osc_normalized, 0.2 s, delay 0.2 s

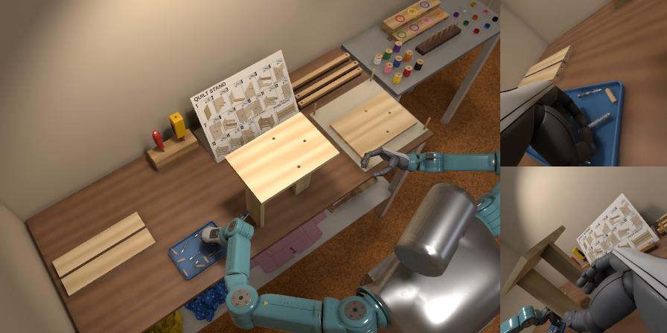R 423 -175 1056, -1 100 0, 100 1 -3, 38, tips 15 20 124, 21 73 125, 4 73 125. L 587 373 834, 0 1 -100, -71 -70 -1, 0, tips 18 -37 105, 19 -54 108, 6 -44 68. Base. Camera 2 585 2397, 43 -28 -86, -57 -82 -2

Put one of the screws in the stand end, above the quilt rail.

[0.000, 0.000, 0.000, 0.000, 0.000, 0.000, 0.20, 0.000, 0.000, 0.000, 0.000, 0.000, 0.000, 0.000, 0.000, 0.000, 0.001, 0.000, 0.032, 0.000, 0.000, 0.000, 1.00, 0.006, -0.008, 0.002, -0.002, 0.009, -0.005, 0.000, 0.000, 0.000, 0.000, 0.000, 0.000]
